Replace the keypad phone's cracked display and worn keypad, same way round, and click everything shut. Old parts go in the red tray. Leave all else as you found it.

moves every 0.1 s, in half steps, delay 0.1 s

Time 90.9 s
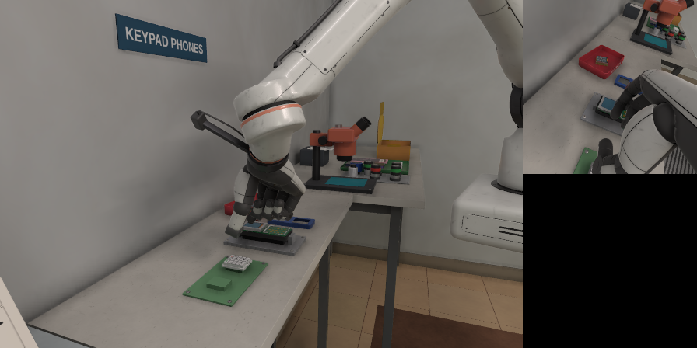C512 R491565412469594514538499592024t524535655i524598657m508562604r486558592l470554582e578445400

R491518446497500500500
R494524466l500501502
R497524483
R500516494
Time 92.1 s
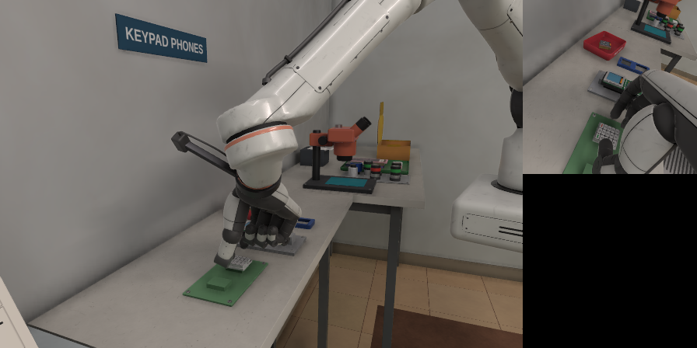C512 R488572401470595513539500592024t524535655i524598657m509562605r486558593l469555585e574452395

R501514501t500503500i500497500
R501508501t500505500i500494500
R501506501t500505500
Ri500494500
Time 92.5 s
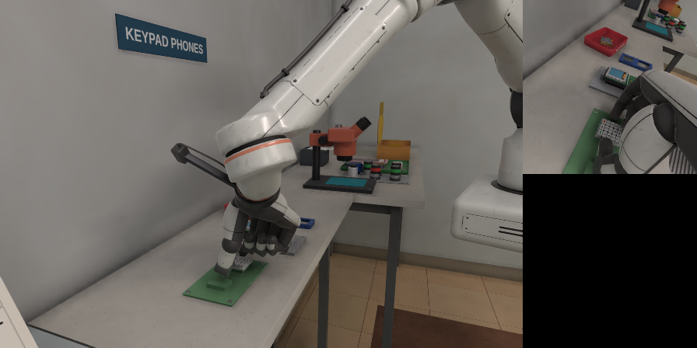C512 R488575401470595513539500592019t524538655i524594657m509562605r486558593l469555585e573454395

Rt500502500i501494500
Rt500498499i501498499
Rt500502498i501497498m500500498r500500498l501500498
R503496500t501505497i501495497m500499495r500500496l501501496
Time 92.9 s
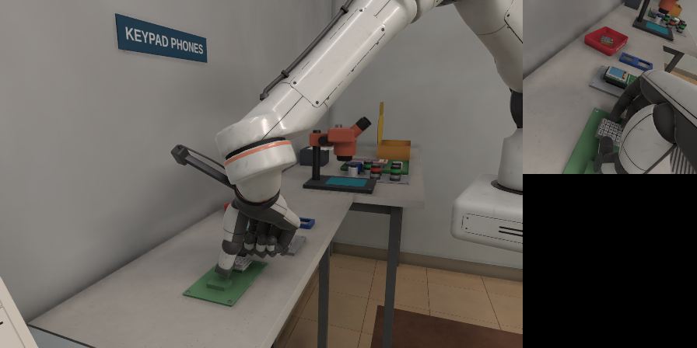C512 R488576401470595513539500592017t524538655i525591657m509562605r486558593l469555585e573454395

R504482501r500500496
R504466504t500504499i500497499m500500495r500500496l501501496
R507456510t500502499i500499499m500500495r500500496l501501497
R511454517r500501496l501501497
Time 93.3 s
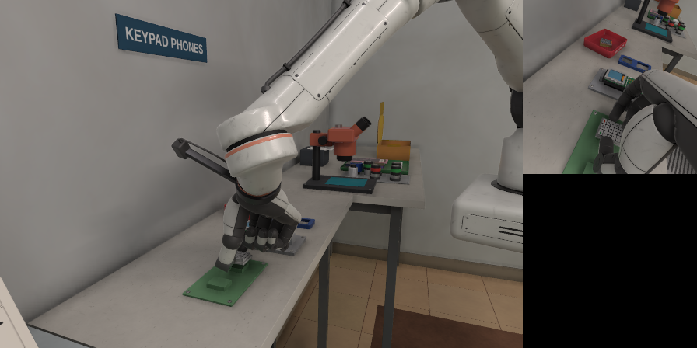C512 R489571402470595513539500592017t524538654i525591657m509562599r486558588l470557580e576450396

R520466528m500500496r500501496l500501497
R527478538i500498499m500501497l500501497
R537488554r500501497
R544494566m500501499
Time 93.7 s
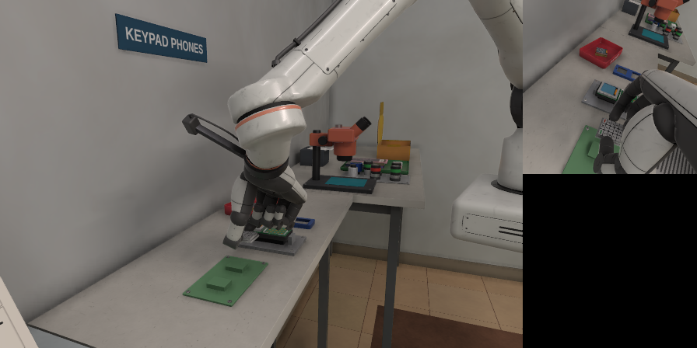C512 R493565408470595512538500592017t524539654i525591656m509562594r486558584l470558576e581442401

R550498575t500503499i500497499m500501498r499502498l500500499
R551500574t500504499m500501497r499502498l500501498
R544506564i501496499m500501497r499501497
R534512548t501505499i501495498r500501498l500501498
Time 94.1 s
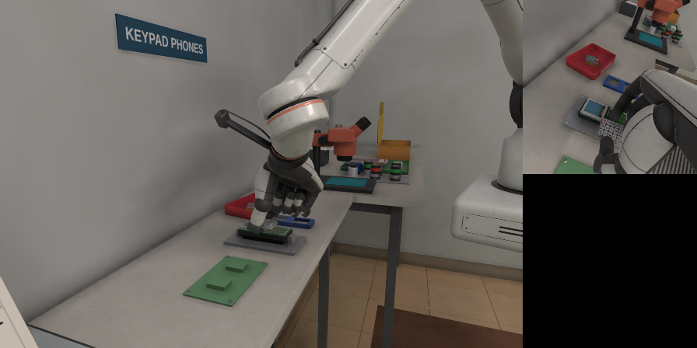C512 R503565424470595512538501592018t524539654i524591656m509564591r485560582l469559574e587435409

R521520530501500499500m500500499r500501498
R511522517t501506498i501494498m500500499
R507512507t500506499
R504502501t500503499i500496499
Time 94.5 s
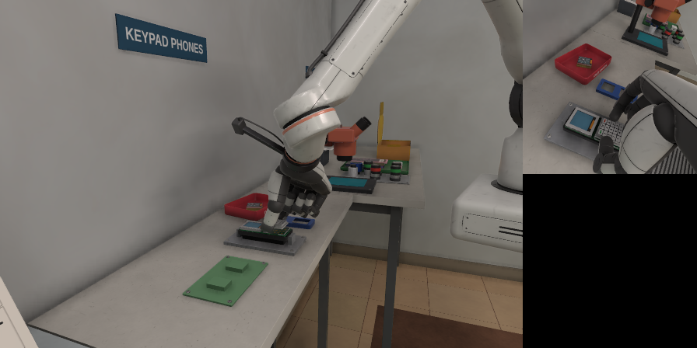C512 R507569430470595512538500592018t525539654i525591656m509564589r486561580l469560572e586435410

Rm500499502r500499502l501499501
Rt500504499i500497499m500499503l501499502
Rm500499503r500499503
R501502501
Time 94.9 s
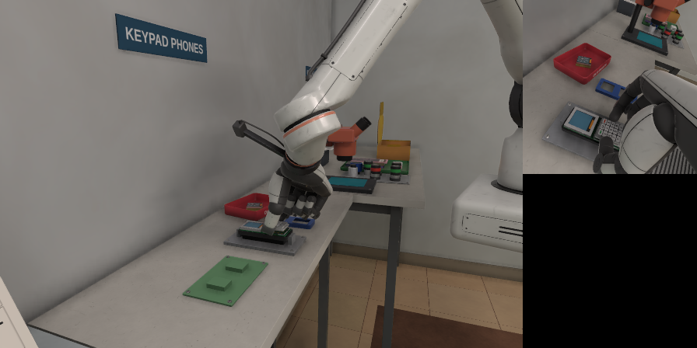C512 R507569430470595512538500592017t524539655i524591657m509563592r486560581l469559574e586435410

R503504503
R503506503m500500501l501499501
R501506501t500503499
R500504500t500501500i500499500l500501500
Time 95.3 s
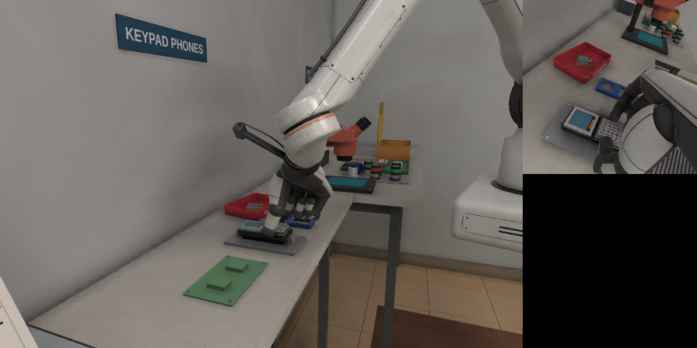C512 R507571431470595512538500592017t524539655i524591657m509563593r486560583l469558575e585436410

Rt500499500i500501500m500500499l500501499
R503500500t500498500i500502500
Rt500497500i500503500
R503500500500498500500t500497500
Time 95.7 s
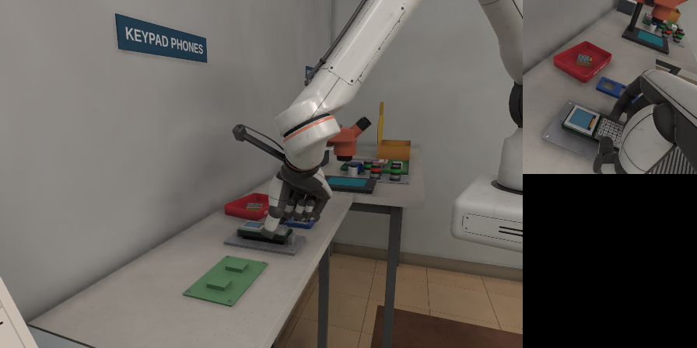C512 R507571430470595512538500592018t524538655i524592656m509563592r486560583l469559575e585436410

Rt499495500i499506500m500500502r500499501l500499502
Rt500498500i499507500m500499507r500497504l501497504
Ri499505500m500500509r500497505l500499503
R501496501t500501500i500501500m500500508r500497505l501500502
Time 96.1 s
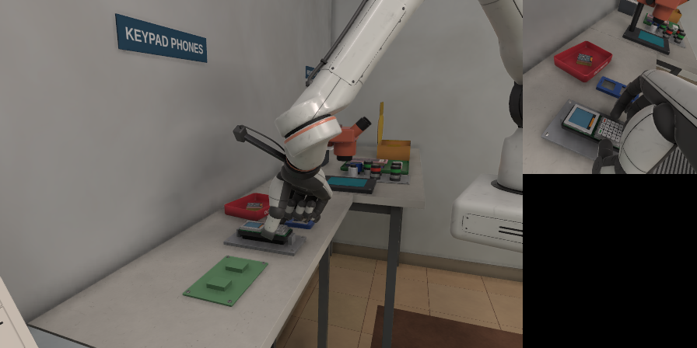C512 R507571430470595512537500593025t524534655i524599656m509562597r486557586l469556577e585436410

R501484501i500499500m500500506r500500503l501500502
R503474506t499498500i500501500r500500503l501500502
R507470516t499496502i499503502m500500502r500500503l500500502
R510474530r500500503l500500502
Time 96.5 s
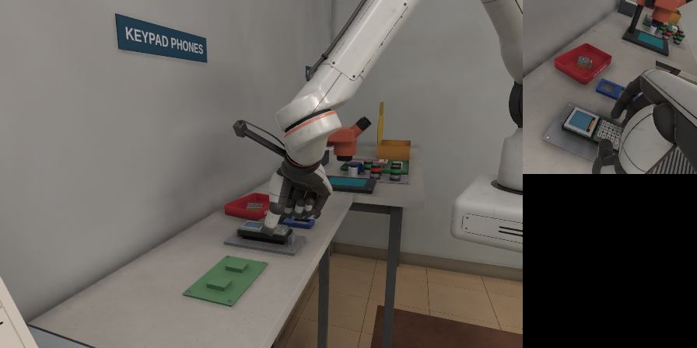C512 R508568431470595512537500593026t524534655i524599656m509562604r486556590l469557580e588433411

R516482549l500500502
R524492566i500501500m500500501r500501502l500500502
R528496576499502499500l500500502
R527498578
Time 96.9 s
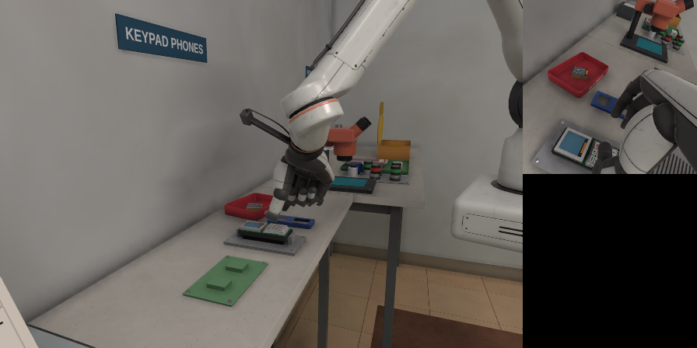C512 R511565443470595512537500593030t523530657i523602658m509562605r486557593l469557582e592430417

R525504571l501499501
R521508561l501499501
R517518548l501499501
R513524535501502499500
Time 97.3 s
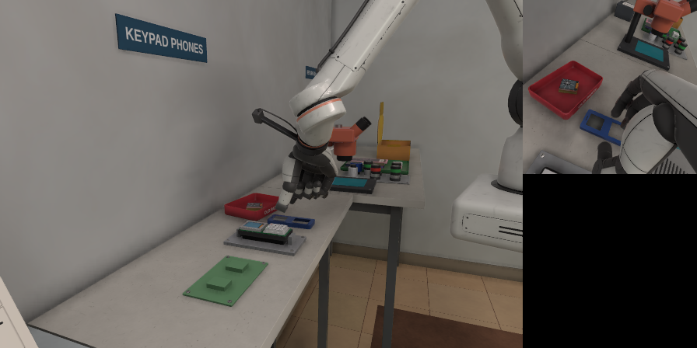C512 R516566458471595511538501593031t523531657i523602658m509562606r486557594l470556584e593428423

R510528521
R506524511
R504514504
R503504500
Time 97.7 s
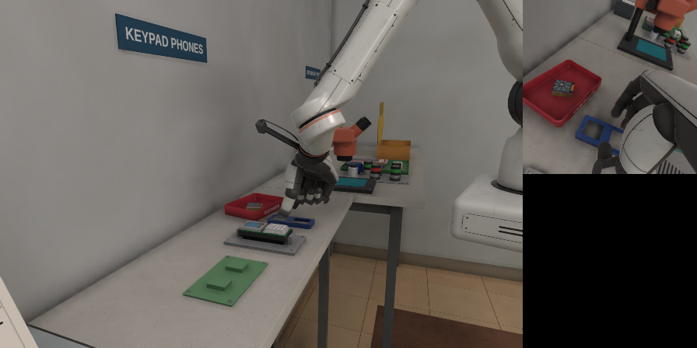C512 R517572462472595511538500592031t523531657i523602658m509562606r486557594l470555584e590431424

hold
hold
R503508500
R501518499
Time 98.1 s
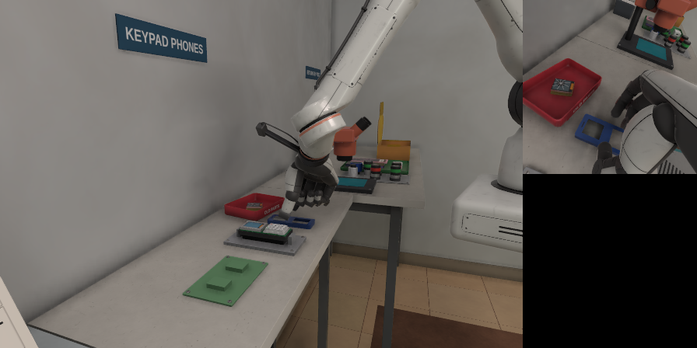C512 R517573462472595512539500592031t523531657i523602658m509562606r486557594l470555584e589431424

R501520499500502500500
R503516500t500503498i500497498
R501510501t501505498i501495498
R501504501
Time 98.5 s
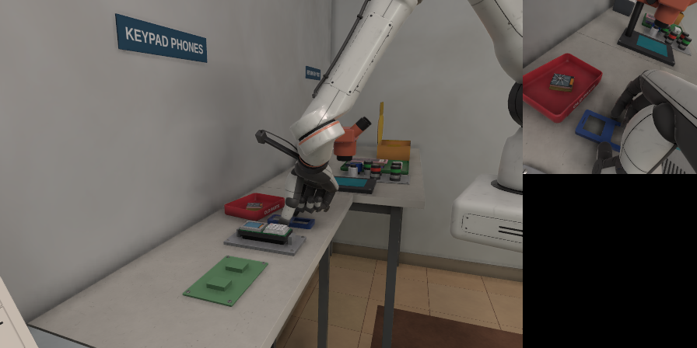C512 R517577461472595512539500592028t523532656i523601657m509562606r486557594l470555584e586433424

Ri501495500
Ri500495500
Rt499499501i500498499
Rt500507499i501493497m500500496r500501497l500501497
R501498499t500513497i502488495m500499495r500500496l501500496
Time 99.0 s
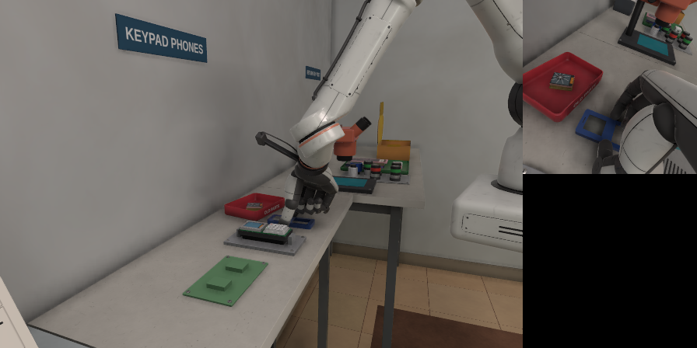C512 R517577462472595512539500592024t524533656i524596656m509562605r486557594l470555584e586433424

R501484499t501515496i502487495r500500496l501501496
R501468499t502518493i503484494m500500495r500500496l501501496
R499456496m500500495r500500496
R494452489r500501496l500501497
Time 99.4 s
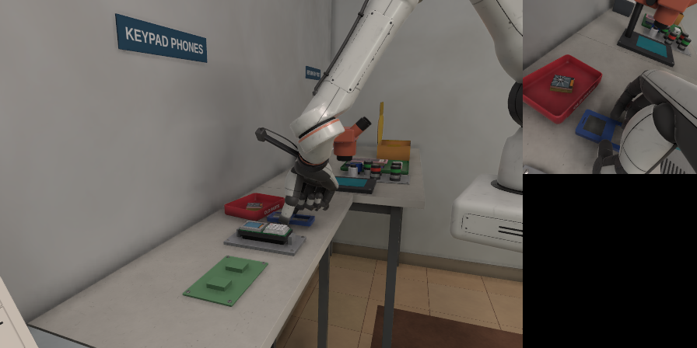C512 R517573461472595512539500592024t524534656i524596656m509561599r486557588l470557579e590431424

R489458477i502483494m500500496r500501496l500501497
R483468469m500500496r500501496l500501497
R473482453
R467494442i503483493m500501496r499501497l500501497
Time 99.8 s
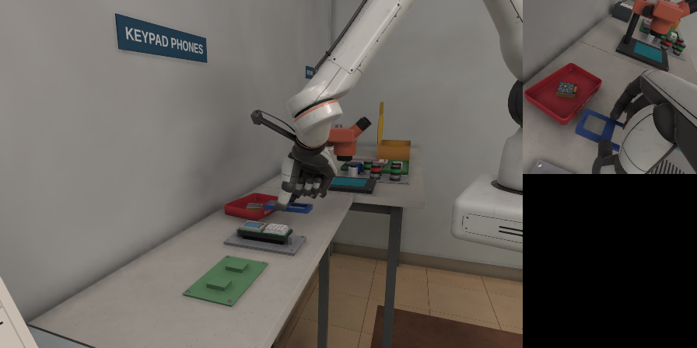C512 R514565455472595512539500592023t524534656i524596657m509561593r486558583l470558575e592429421

R463498432500498500500
R460500426
R465502436m500502498r500502498
R472504449
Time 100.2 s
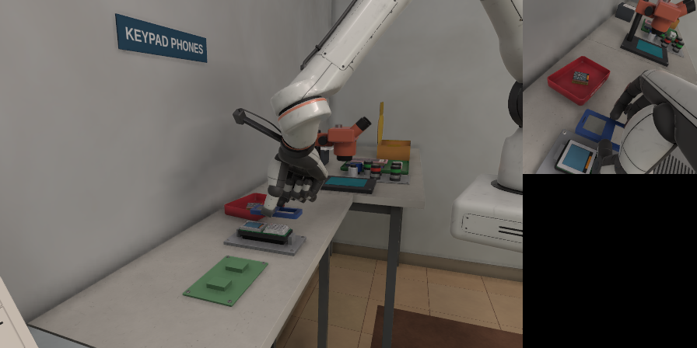C512 R505565440472595512539499592024t524534656i524596657m509563590r486559581l469559573e586434414

R482508465
R490512479
R497510492
hold
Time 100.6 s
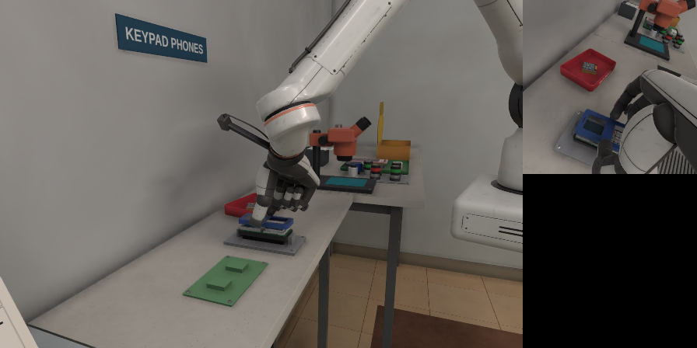C512 R502567433472595512539499592025t524534656i524596657m509564589r486560580l469559572e583437411

R501498501
hold
hold
R503498500500498500500
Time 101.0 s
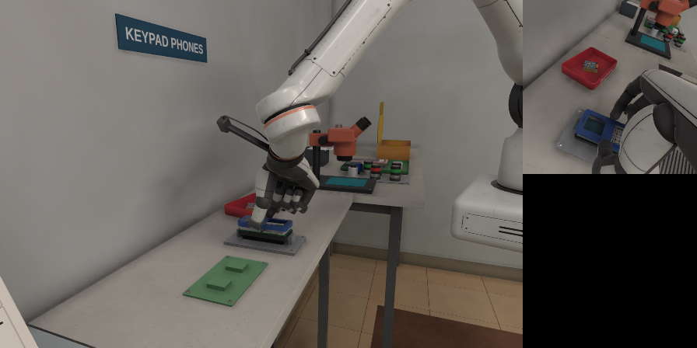C512 R501567433472595512539500592025t524534656i524596657m509564589r486560580l469559572e583437411

R503500500500496500500
R503502500
R501506501
R501510501
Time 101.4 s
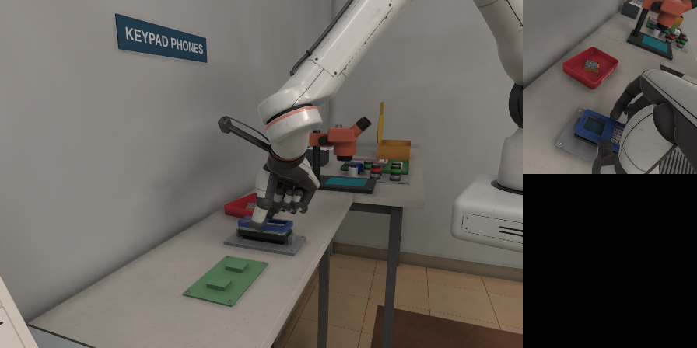C512 R501568433472595511537500593025t524534656i524596657m509564589r486560580l469559572e583437411

R503508500
R503504500
hold
hold
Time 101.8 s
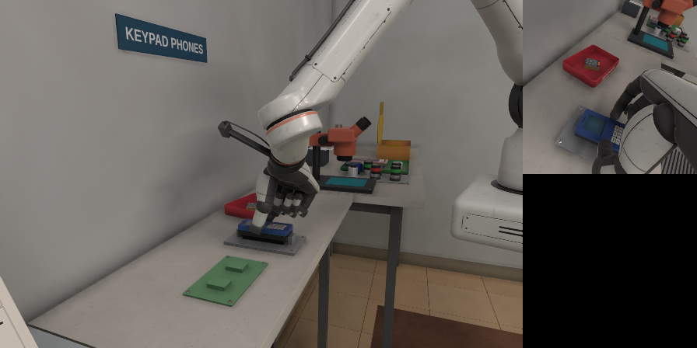C512 R501569433472595511537500593025t524534656i524596657m509564589r486560580l469559572e583437411

R501506501
R501510501
R503514500
R501520499
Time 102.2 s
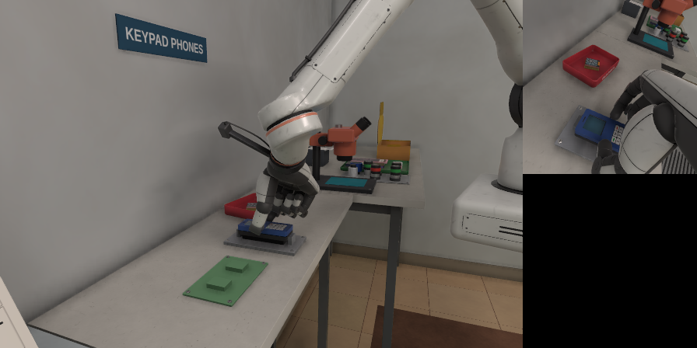C512 R501570433472595512537500593025t525534655i524596656m509564589r486560580l469559572e582438411

R501524499t500518494r499501499
R503526500
hold
R501524501
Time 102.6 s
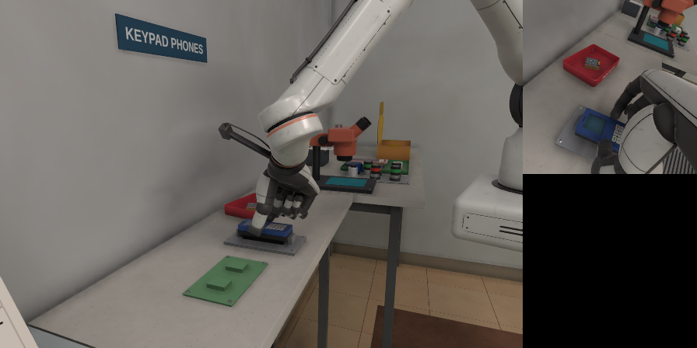C512 R501570433471595512537500593026t525533654i524596655m509564589r485561579l469559572e582438411

hold
hold
R503528500
R503532500
R503532500
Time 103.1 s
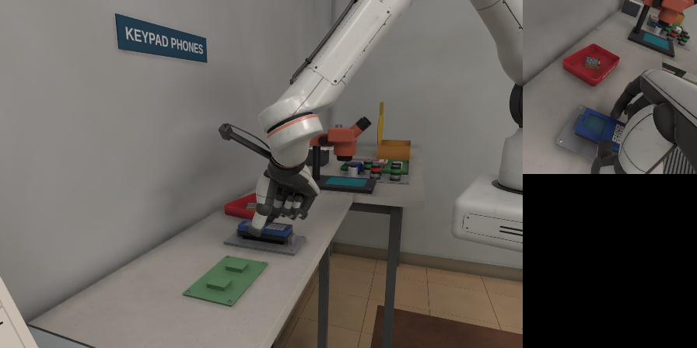C512 R501571433471595512537500593026t525534654i524596655m509564589r485561579l469559572e582438411

hold
hold
hold
R503516500
R503508500
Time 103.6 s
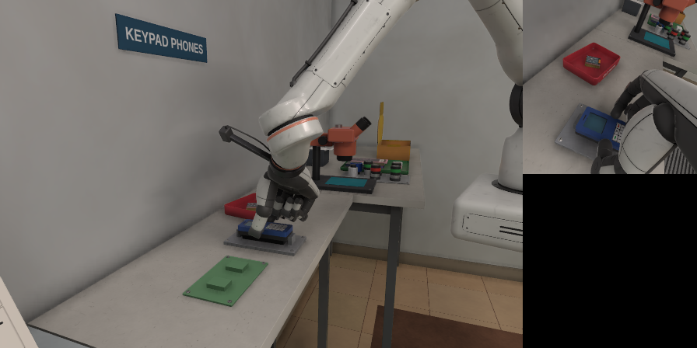C512 R501571433471595511537500593026t525534654i524597655m509564589r485561579l469559572e582439411

R503502500
R503496500
R503496500
R503496500
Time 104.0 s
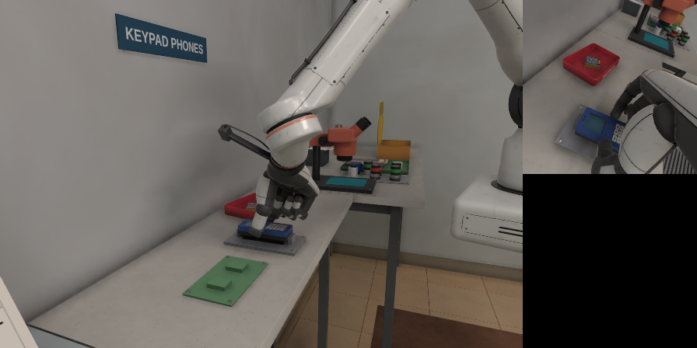C512 R501571433472595511537500593025t525534655i524596657m509564589r485561579l469559572e582438411

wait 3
R503496500
hold
hold
Rt500513495i502487495
R503498500t500505499i501495499
Rt500499500i500501500
Rt500498500
Rt500497500i500503500
